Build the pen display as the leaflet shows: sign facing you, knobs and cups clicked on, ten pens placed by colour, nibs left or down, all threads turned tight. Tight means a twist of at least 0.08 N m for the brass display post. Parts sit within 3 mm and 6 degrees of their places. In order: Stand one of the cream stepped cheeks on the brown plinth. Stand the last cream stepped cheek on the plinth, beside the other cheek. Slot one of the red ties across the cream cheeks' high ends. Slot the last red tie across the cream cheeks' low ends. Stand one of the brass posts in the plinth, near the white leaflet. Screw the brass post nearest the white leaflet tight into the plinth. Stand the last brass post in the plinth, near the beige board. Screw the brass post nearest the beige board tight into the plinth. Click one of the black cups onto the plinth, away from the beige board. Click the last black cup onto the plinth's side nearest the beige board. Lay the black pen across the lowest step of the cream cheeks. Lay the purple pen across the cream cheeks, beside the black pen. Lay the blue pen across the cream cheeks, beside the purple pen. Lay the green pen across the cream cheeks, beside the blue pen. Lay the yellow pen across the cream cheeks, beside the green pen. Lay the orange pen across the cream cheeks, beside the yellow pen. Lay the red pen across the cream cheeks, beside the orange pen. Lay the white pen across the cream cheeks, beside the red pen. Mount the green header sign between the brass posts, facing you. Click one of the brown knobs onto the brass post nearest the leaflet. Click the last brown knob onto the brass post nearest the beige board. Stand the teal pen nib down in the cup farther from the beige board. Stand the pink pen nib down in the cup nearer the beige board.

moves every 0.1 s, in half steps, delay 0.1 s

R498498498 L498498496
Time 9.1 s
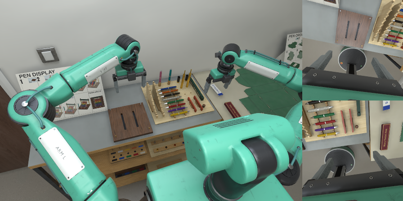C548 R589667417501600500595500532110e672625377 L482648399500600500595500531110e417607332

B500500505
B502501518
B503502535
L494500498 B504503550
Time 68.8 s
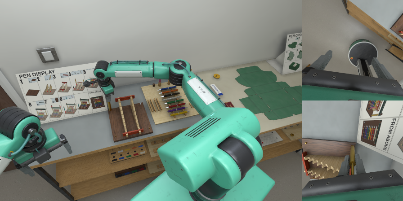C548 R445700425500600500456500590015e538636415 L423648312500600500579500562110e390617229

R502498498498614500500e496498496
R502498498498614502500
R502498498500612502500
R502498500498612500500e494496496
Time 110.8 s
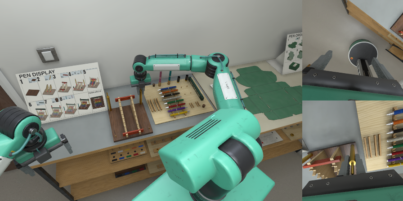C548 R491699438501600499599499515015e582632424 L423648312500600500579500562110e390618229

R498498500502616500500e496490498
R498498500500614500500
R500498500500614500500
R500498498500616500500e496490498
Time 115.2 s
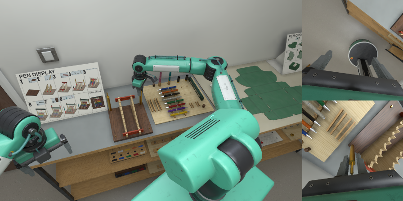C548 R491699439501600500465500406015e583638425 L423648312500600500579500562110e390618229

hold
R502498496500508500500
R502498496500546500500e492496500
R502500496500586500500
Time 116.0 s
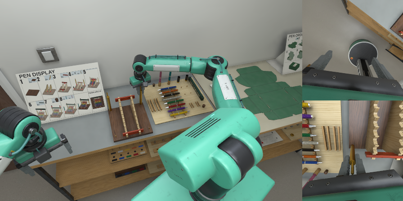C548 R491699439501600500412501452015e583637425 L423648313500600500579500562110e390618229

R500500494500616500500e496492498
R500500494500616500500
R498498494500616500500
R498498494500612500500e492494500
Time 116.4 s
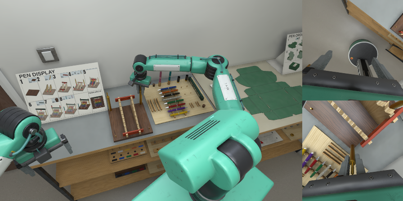C548 R491699439501600500409501542015e583636425 L423648313500600500579500562110e390619229

R498498494500614500500
R498498494500616500500
R496498496500614500500e490500500
R496498496500614500500
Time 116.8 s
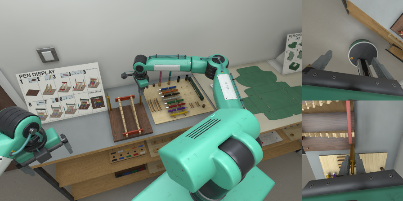C548 R491699439501600500459500591015e583635425 L423648313500600500579500562110e390618229

R496498496500614500500e492490498
R496498496500616500500
R496498498500616500500
R496498498500614500500e492498500
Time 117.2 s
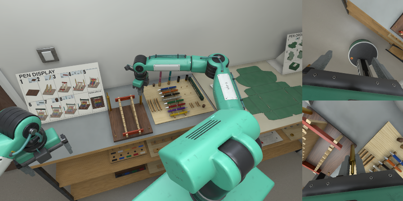C548 R491699438501600500548500588015e583634425 L423648312500600500579500562110e390618229

R496498498500614500500
R496498498500614500500e492490498
R496498500500614500500
R498498500500616500500
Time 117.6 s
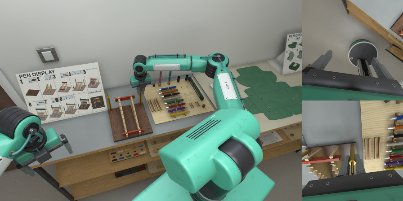C548 R491699438501600500597499525015e583633424 L423648312500600500579500562110e390618229

R498498500500616500500e494496500
R498498500500616500500
R498498500500614500500e494488498
R500498500500614500500
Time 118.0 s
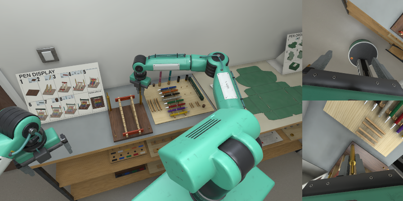C548 R491699438501600500584499445015e582632424 L423648312500600500579500562110e390618229

R500498500500614500500
R500498498500610500510e494496500
R500498498500568500509
R502498498500526500500
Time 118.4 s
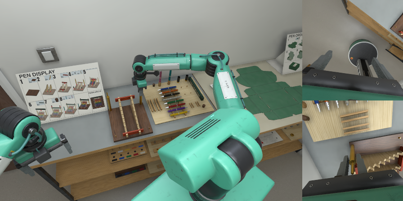C548 R491699438500600500522499402025e582630424 L423648313500600500579500562110e390618229

hold
R502498500500492500500
R502498500500454500500
R502500498500412500500e496504500
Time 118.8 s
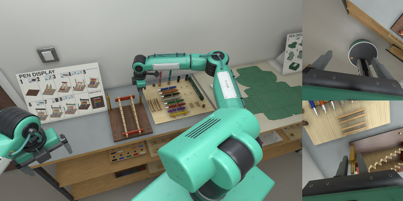C548 R491699438501600500522499403024e582630424 L423648312500600500579500562110e390618229

R502500498500390500500
R502498498500388500500
R502498500500388500500e500506500
R502498500500386500500
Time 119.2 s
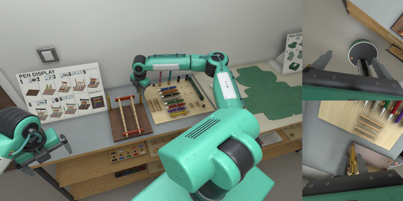C548 R491699438501600500584499446024e582631424 L423648312500600500579500562110e390618229

R502498498500388500500
R502498498500386500500e496512502
R502498500500386500500
R502498498500388500500e496504500
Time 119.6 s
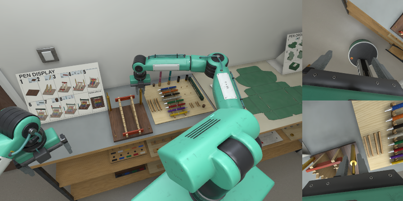C548 R491699438501600500597499525024e582633425 L423648313500600500579500562110e390618229

R502500498500386500500
R500496500500386500500e496504500
R502498500500386500500
R502498498500388500500
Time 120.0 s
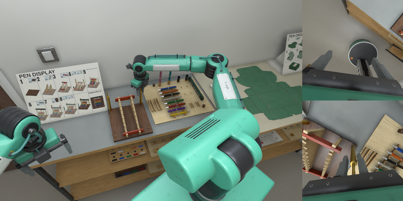C548 R491699438501600500547500588024e583634425 L423648312500600500579500562110e390618229

R502500498500386500500e496506500
R502500498500386500500
R502498498500386500500
R502498498500388500500e498502500
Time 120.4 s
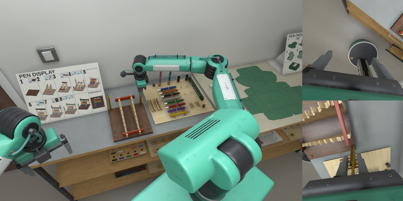C548 R491699438501600500467500595024e583635425 L423648312500600500579500562110e390618229

R502498498500388500500
R502498500500386500500
R502500498500386500500e498506500
R502498500500386500500
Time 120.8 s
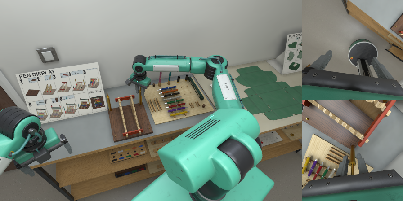C548 R491700438501600500409501541024e583636425 L423648312500600500579500562110e390618229

R500496498500386500500
R502498498500388500500e498502500
R502498500500388502500
R502498500500388502500
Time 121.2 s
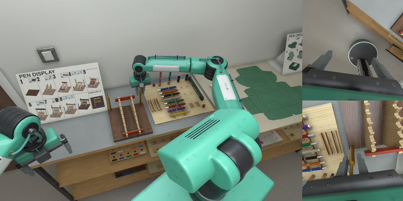C548 R491699438501600500408501461024e583637425 L423648313500600500579500562110e390618229

R502500498500386500500e498504500
R502500498500394500500
R502498498500432500500
R502498500500474500500
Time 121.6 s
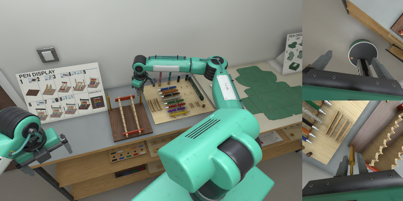C548 R491699438501600500461500408024e583637425 L423648312500600500579500562110e390618229

hold
R502498498500500500500
R502498498500500500476
hold
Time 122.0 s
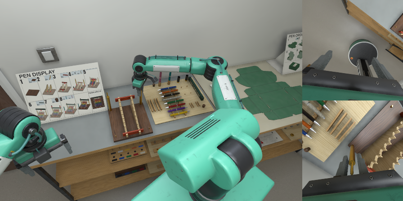C548 R491699438501600500466500406024e583638425 L423648312500600500579500562110e390618229

hold
hold
R500498496500508500500
R500498496500546500500
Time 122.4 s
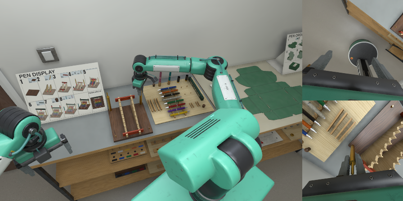C548 R491699439501600500466500406015e583638425 L423648313500600500579500562110e390618229

R500498496500586500500e494500500
R500498496500608500500
R500498496500614500500e492496500
R500498496500616500500
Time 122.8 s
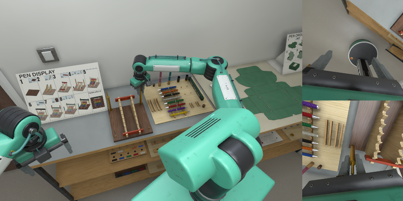C548 R491699439501600500418501443015e583638425 L423648313500600500579500562110e390618229

R500498496500614500500e492496500
R500498496500616500500
R500498496500614500500e494492498
R498498496500616500500
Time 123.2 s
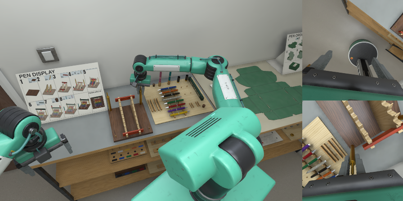C548 R491699439501600500401501511015e583637425 L423648313500600500579500562110e390617229

R498498496500616500500
R498498496500616500500e492496500
R498498496500614500500
R498498496500612500500
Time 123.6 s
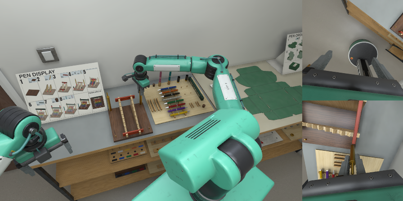C548 R491699439500600500441501581015e583636425 L423648313500600500579500562110e390618229

R498498496500614500500e490496500
R498498496500616500500
R498498496500616500500e492490498
R498498498500614500500
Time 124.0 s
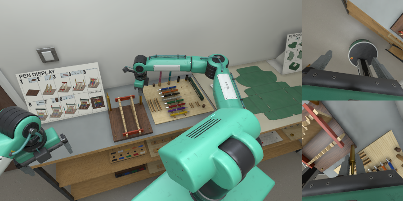C548 R491700438500600500519500598015e583635425 L423648313500600500579500562110e390618229

R498498498500614500500
R498498498500614500500e492494500
R498498498500614500500
R498498498500614500500
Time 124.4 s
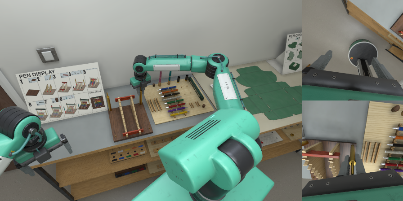C548 R491700438501600500585499553015e583633425 L423648313500600500579500562110e390618229

R498498498500616500500e494492498
R498498498500616500500
R498498498500614500500
R498498498500614500500e492496500
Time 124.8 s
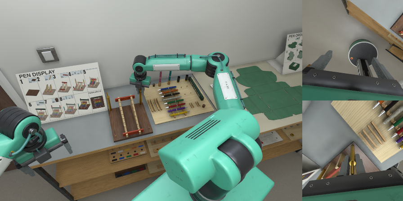C548 R491700438501600500593499464015e582632424 L423648312500600500579500562110e390618229

R500498498500614500500
R500498498500616500500e494488498
R500498498500610500510
R500498498500568500509
